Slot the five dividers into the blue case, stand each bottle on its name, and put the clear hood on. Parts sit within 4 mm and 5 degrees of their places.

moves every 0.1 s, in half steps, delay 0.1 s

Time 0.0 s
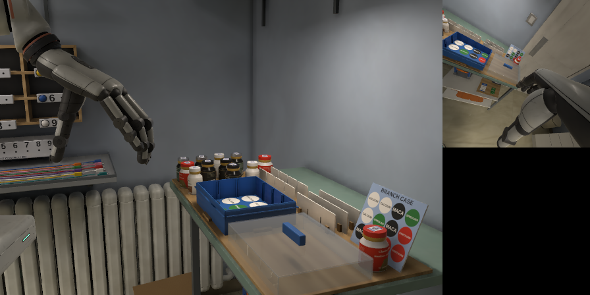C513 R440548440499600500600501503136t521485675i530648677m506649678r482650673l460647646e324480494

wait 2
Ri501500500m501500500r500485502l500497502
Ri503500500m502500500r501441491l502469509
Ri503500500m503500500r502417458l509424494
Rr503431425l510415454
Rr502470435l506447436
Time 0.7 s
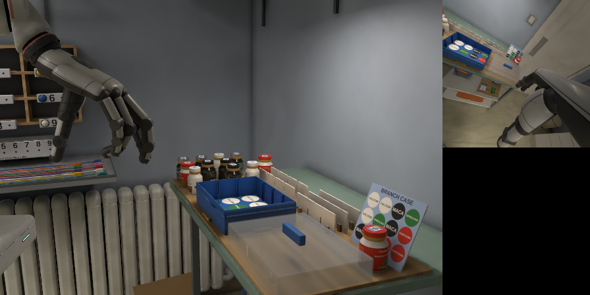C513 R440548440499600500600501503136t521485675i533648677m508649678r484572645l466586649e324480494

Rr501495467l501487452
Rr501500492l500501479
Ri501498501r501500497l501501493
R501500506t500506501i501491501m500494500l501501496
R506504519500498500500t500511502i500486501m500488500r500500499
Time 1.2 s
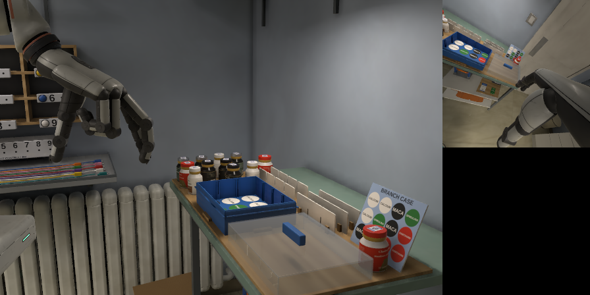C513 R440548440499600500600501503136t521484675i534647678m509649678r486557594l470555587e323480494

R515508540t500512501i500488500m500488500
R524512563500496500500t500512500i500490499m500488500
R530516582500494500500t500510500i500489500m500488500
R533520593500494500500t500511500i500488500m500488500
R534522597500494498500t500512500i500487500m500488500
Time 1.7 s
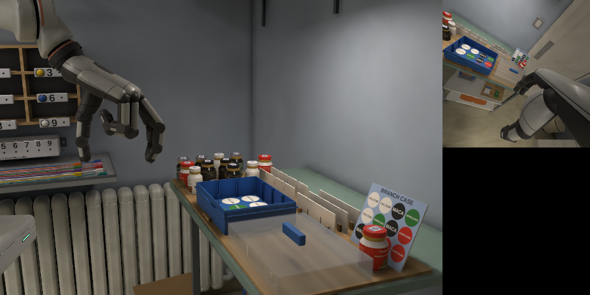C513 R446551455499600500600501506103t521503677i533626678m509629678r486557594l470556585e321480493

R536520599502494498500t500510500i500488500m500488500
R536520599502492498500t500510500i500488500m500488500
R536520597502492498500t500510500i500488500m500488500
R536522599502494498500t500510500i500488500m500488500
R534520597502494498500t500510500i500488500m500488500
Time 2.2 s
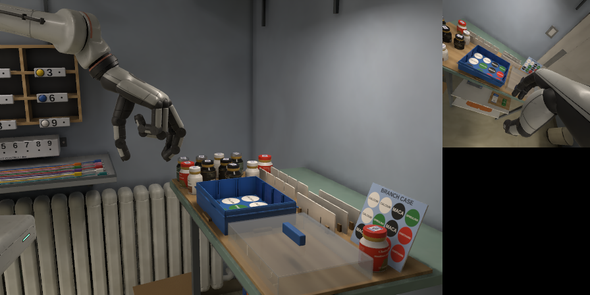C513 R456557482498600499599502512066t521520677i534605678m509609678r486557594l470556585e322480488

R534520597502494496500t500510500i500488500m500488500
R536520597502494496500t500510500i500488500m500488500
R536520597502494498500t500511500i500489500m500488500
R536522599502492498500t500511500i500494500m500493500
R536522597502492498500t500512500i500497500m500494500
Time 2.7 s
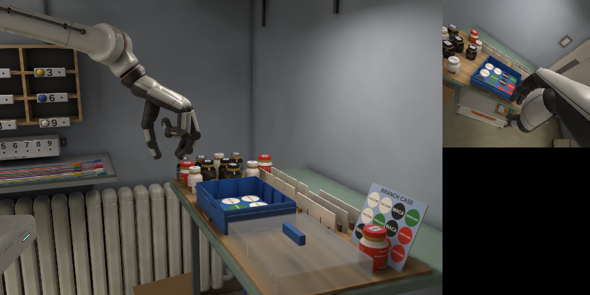C513 R466563509499600499598501518031t522536677i534587678m509590678r486557594l470556585e332479486

R535520595502494498500t500503499i500497499m500498499
R534520597502494498500t501511497i499493498m500492498r500501497l501500497
R536520599502494498500t500504500i500500499m500499500r499500500l500500499
R536520597504494499500t500508498i500498499m500497499r500500499l500500499
R535520595504494499500t501515495i499495498m500494497r500501496l500500497
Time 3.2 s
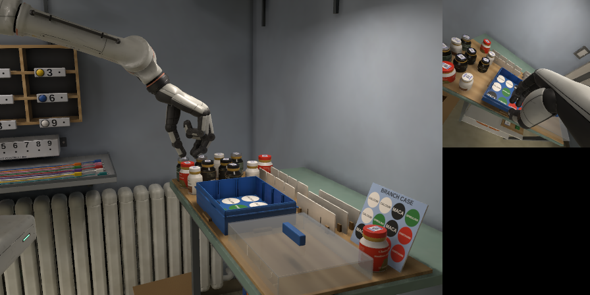C513 R475569535499600499597502524013t522548676i533582677m509584677r486557593l470556584e348480491

R535520595502494498500t499499500i500503501m500501500r500500501l501500501
R535520593502494498500t500502500i500501500m500499500r500500499l501500500
R532518585502494498500t500506499i500499500m500497500r500501497l501501497
R528514570502494496500t500496502i500502501m500502501r500500501l500500501
R520510551t499492503i501504502m500505502
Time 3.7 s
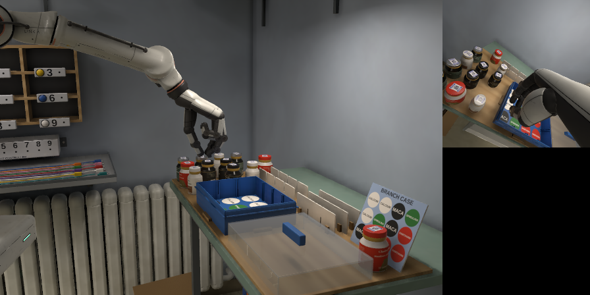C513 R485575560499600499595502530000t522558673i533580676m509579676r486558589l470557581e364485500

R512506532502498498500t499490503r500500503l500500503
R506500515r500500502l500500501
hold
hold
hold
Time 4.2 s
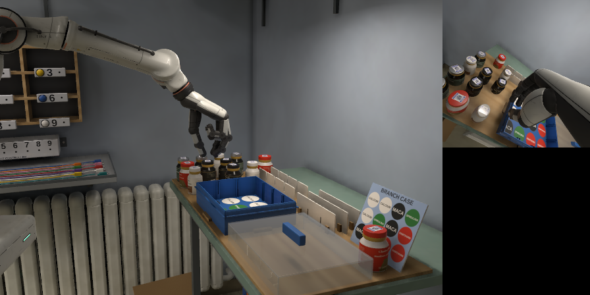C513 R487576567499600499595501531015t521548676i534585678m509585678r486557594l469556585e369488505

hold
hold
R497496496
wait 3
B501500500
B509501500
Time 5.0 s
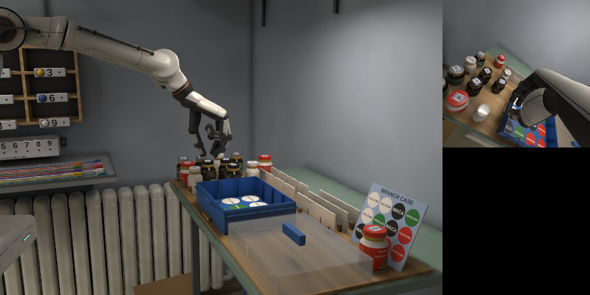C513 R487576567500600500595500531015t521548676i534585678m509585678r486557594l469556585e368488504

B522504500
B537506500
B548508500
B555509500
B558509500
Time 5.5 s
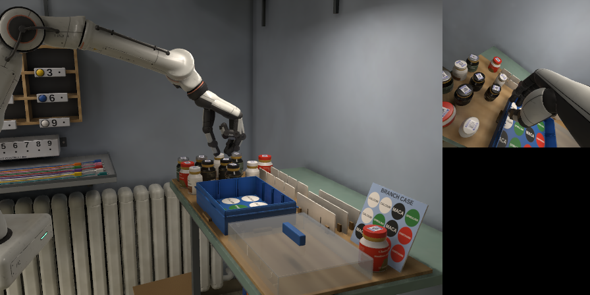C513 R501576569500600500595500531015t521548676i534585678m509585678r486557594l469556585e382488507

B557509501
B552508501
B543507500
B531505500
B517503500
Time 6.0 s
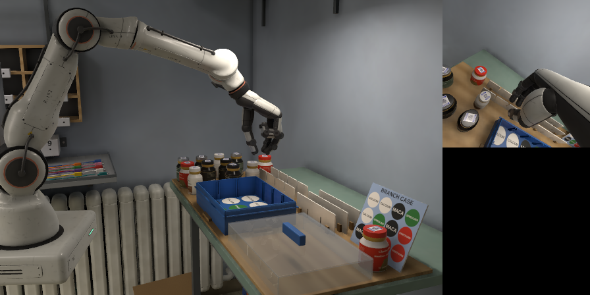C513 R530576575499600500595501531016t521548676i534585678m509585678r486557594l469556585e411488512

hold
hold
hold
hold
hold
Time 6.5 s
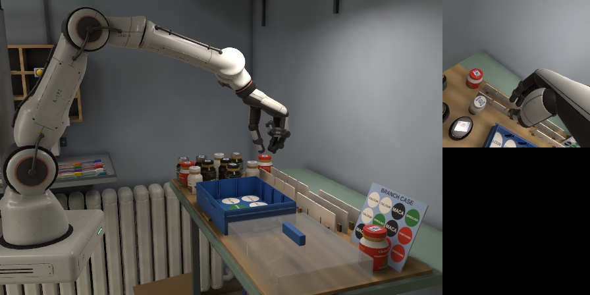C513 R534576576500600500595500531016t521548676i534585678m509585678r486557594l469556585e415488513

hold
hold
R506506499
R520518502
R539536509
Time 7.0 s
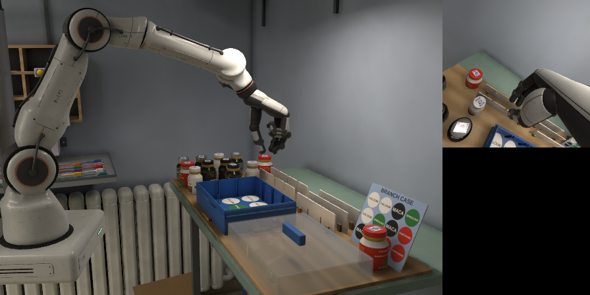C513 R535576576500600500595500531016t521548676i534585678m509585678r486557594l469556585e416488513

R553548513
R557554513
R551546510
R535532506
R520518502
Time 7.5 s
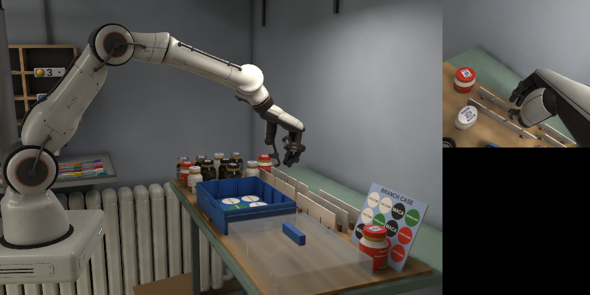C513 R548589579498600499595502531016t521548676i534585678m509585678r486557594l469556585e430497519

R508506501
hold
hold
R498496498500500500500
hold
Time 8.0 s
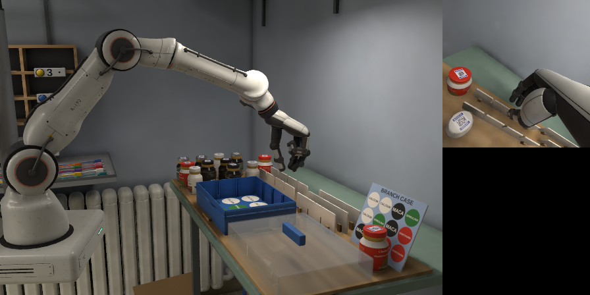C513 R551592580499600500595501531016t521548676i534585678m509585678r486557594l469556585e432499520

hold
R498508498
R498518498
R498532498
R496538498
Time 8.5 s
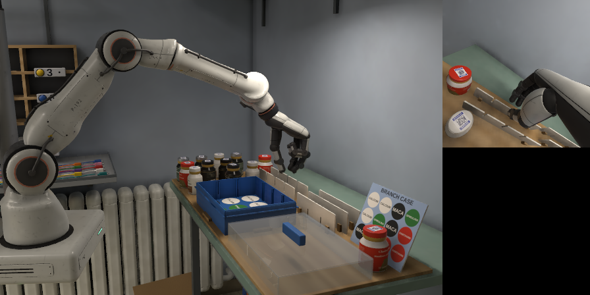C513 R551594580499600499595501531016t521548676i534585678m509585678r486557594l469556585e433500520

R496532498
R498520498
R498508498
hold
hold
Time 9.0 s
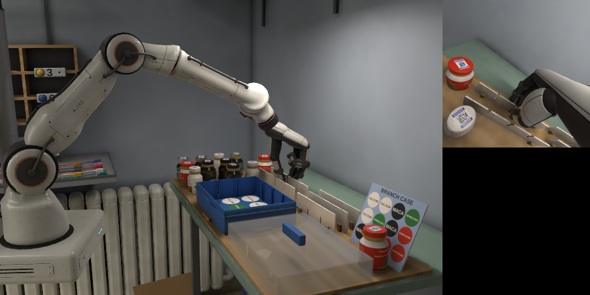C513 R551601580499600499595501531016t521548676i534585678m509585678r486557594l469556585e434502521

Rt500503500i500496500m500497500
Rt500505500i500494500m500495500
Rt500505500i500494500m500495500
Rt500505500i500494500m500495500
Rt500504500i500494500m500495500
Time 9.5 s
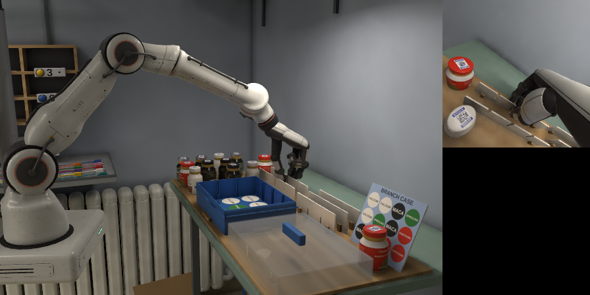C513 R551601580499600500595501531005t521553677i534579679m509580678r486557594l469556585e434502521

Rt500504500i500495499m500495500
R498494498t500501500i499497499m500500499
R498484498t500503499m500500499r500500498l501500498
R498468498r500500496l501500497
R498442500t501505499i499497499m500498500r500500496l501500496
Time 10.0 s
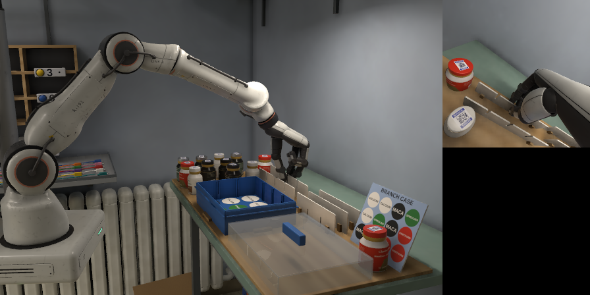C513 R551599580499600500595501531001t521555677i534576679m509577677r486557593l470556584e434501521

R498418498t501504499r500501496l500501497
R495400493
R488400484
R467428458498500500500
R446462431498500498500
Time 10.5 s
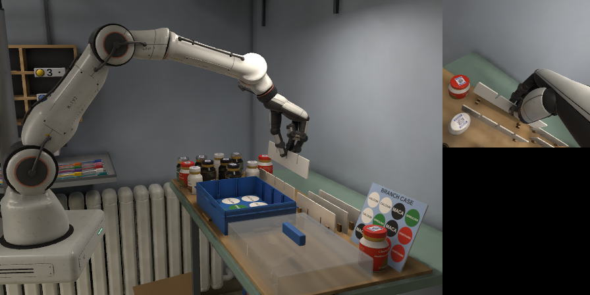C513 R549577578500600500595500531000t521555677i534576678m509577678r486558588l470557580e429496518

R434486415498500498500
R432494413498500498500
R430500413496500498500
R430502413
R434500415496500500500
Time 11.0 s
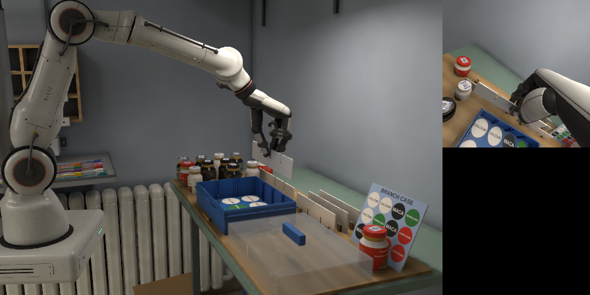C513 R532574556504600498595497531000t521555677i534576678m509577678r486558588l470557580e409484506

R438500420496500500500
R448500435498500500500
R458504448498500500500
R474510467
R488512482
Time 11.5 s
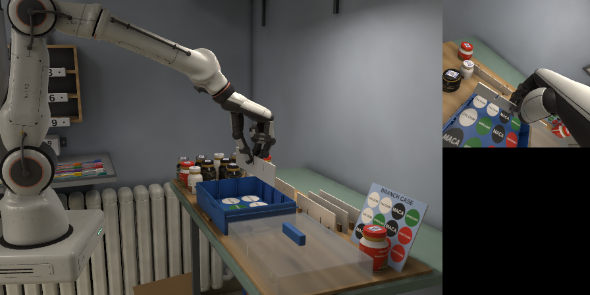C513 R519575538506600497595495531000t521555677i534575678m509577678r486558588l470557580e391479498

R495510493
hold
hold
hold
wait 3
R498506500494504497500
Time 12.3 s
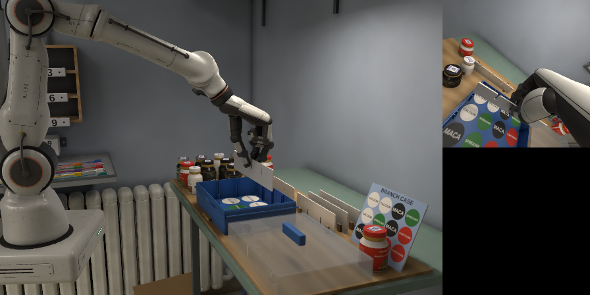C513 R518576537505600496595496531000t521555677i534575678m509577678r486558588l470557580e390479498

R500514502489508495500
R500520502
R500520500
R500522498
R502520500
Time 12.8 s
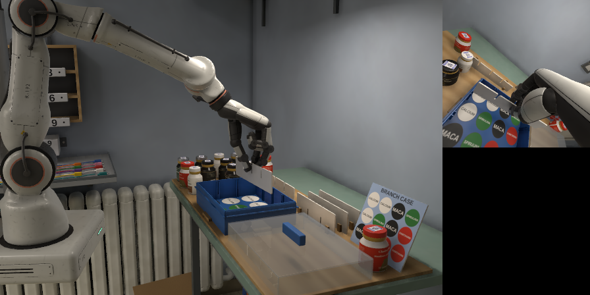C513 R518580537507599491596496528000t521555677i534575678m509577678r486558588l470557580e392480498

R502516500
R502512500
R498506502
R496502503
R496504500504500500500
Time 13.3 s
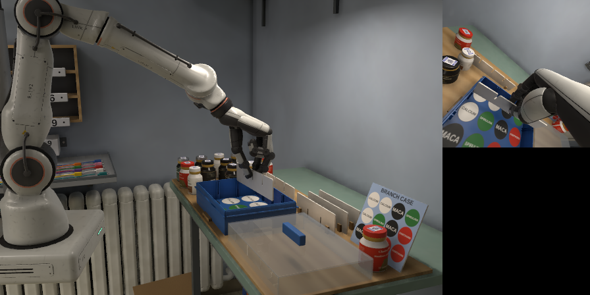C513 R519585538507599491596496528000t521555677i534575678m509577678r486558588l470557580e394480499

R499506496506500501500
R499510494508500503500
R501510494506500503500
R501512494504500500500
R499514496
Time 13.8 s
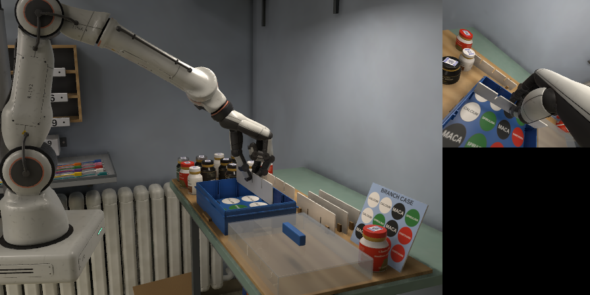C513 R519587537506600495596496528000t521555677i534575678m509577678r486558588l470557580e395480499

R499508496
hold
R498498498
hold
hold
hold
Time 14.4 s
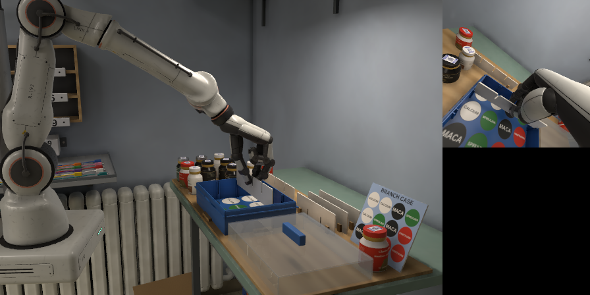C513 R519589537506600496596495528000t521555677i534575678m509577678r486558588l470557580e396480499

R498506500
R498516500
R498526498
R498530498
R498532498500502500500
R498528498
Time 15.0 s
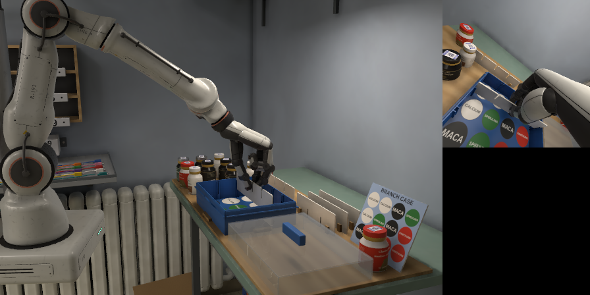C513 R519594537506600496596496528000t521555677i534575678m509577678r486558588l470557580e398481500

R498520500
R498514498
R498510498
R498506498t500503499i500498500m500498499
Rt500501500i500499500m500499500
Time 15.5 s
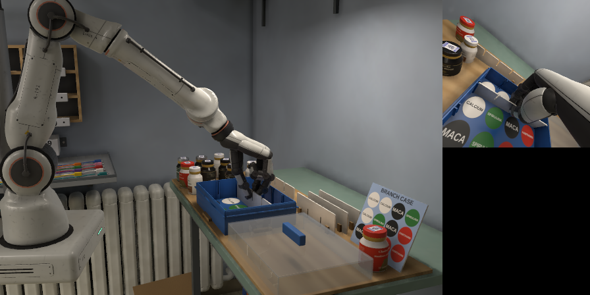C513 R519600537506600496596496527000t521555677i534575678m509577678r486558588l470557580e401481501

Rt500499500i500501500m500501500
Rt500499500i500502500m500502500
Rt500498500i500503500m500503500
Rt500497500i500503500m500503500
Rt500494500i500507500m500505500r500500501l500500501
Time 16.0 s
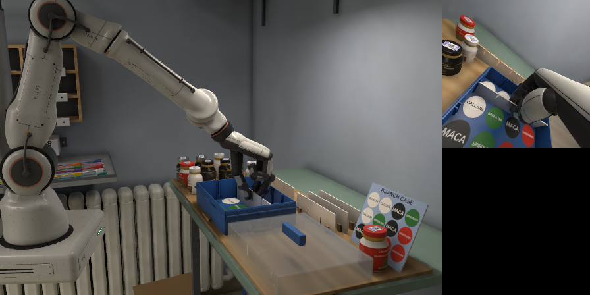C513 R519601537506600496596496527003t521553677i534577679m509579678r486558588l470557580e401481501

Rt501496500r500500503l500500502
Rm500503500l501499503
Rr500500503l501499503
Rr500499502
Rr500499502l500499502
hold
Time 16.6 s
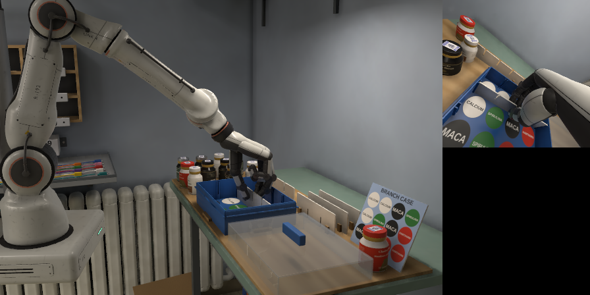C513 R519601537506600496596496527014t521549677i534584679m509584678r486557593l470556584e401481501

Rl500500501
hold
R498496498
R498486498
R500472500t500499500m500501500
R503450506
R510436517
R525454545502498502500
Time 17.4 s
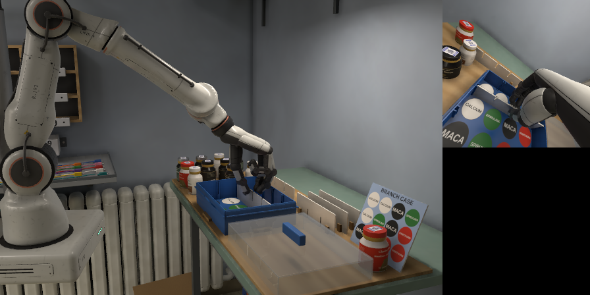C513 R519595538506600496596495527015t521548677i534584679m509585678r486557593l470555585e399481500

R541484574503498504500
R549504591503496506500
R551506591
R549504589504496502500
R548504585504498502500
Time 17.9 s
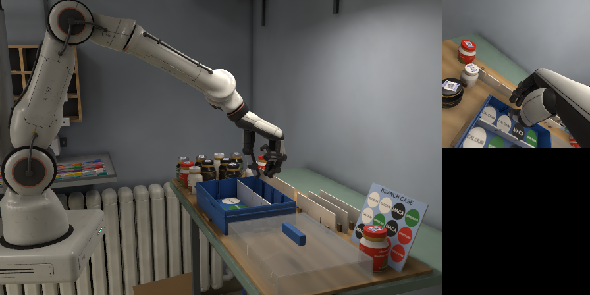C513 R530590557502600497596499529016t521548677i534584679m509585678r486557593l470555585e410485507

R541504574504498502500
R533504561504498500500
R521500539
R513498522502498498500
R505498509
